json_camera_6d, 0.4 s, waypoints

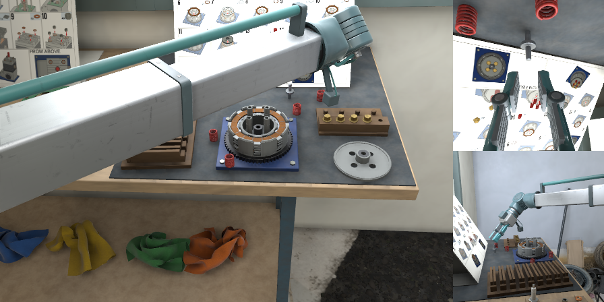R 145 -176 953, -26 11 96, -90 32 -29, 23. Base. Camera 581, -5 -75 -66
{"arm": {"position": [0.145, -0.176, 0.953], "rotation": [0.336, 0.942, -0.018, -0.904, 0.317, -0.287], "gripper": 0.023}, "base": [0.000, 0.000, 0.000]}

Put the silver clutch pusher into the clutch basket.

{"arm": {"position": [0.145, -0.160, 0.968], "rotation": [0.333, 0.942, -0.028, -0.908, 0.313, -0.280], "gripper": 0.023}, "base": [0.000, 0.000, 0.000]}
